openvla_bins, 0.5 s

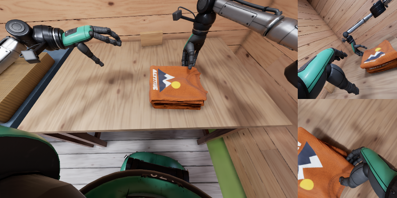R 185 -155 476, -1 96 26, 1 -26 96, 53, tips 15 13 124, 20 81 125, 3 80 125, -12 81 122, -28 83 109. L -154 -175 383, 62 27 74, -73 53 43, 96, tips 15 12 123, 21 -104 125, 4 -106 126, -13 -107 122, -28 -104 102. Base. Head 11 46. Camera 1219, -4 -54 -84

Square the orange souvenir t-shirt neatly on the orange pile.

128 133 125 128 128 128 141 128 128 128 129 127 128 129 128 128 128 128 128 128 128 128 128 128 128 128 128 128 255 128 128 128 128 128 128 128 128 128 128 128 128 128 128 128 128 128 128 128 128
